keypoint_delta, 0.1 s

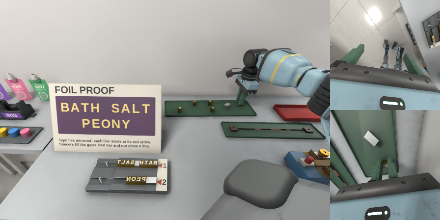R 363 416 609, -1 100 0, -4 0 100, 16. L -316 141 -36, 0 100 -1, 76 0 65, 110. Base. Head -40 38. Camera 1248, 0 61 79, 100 0 0

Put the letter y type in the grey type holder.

R498483498500500517502500485 L500500500 B500500500 E501500
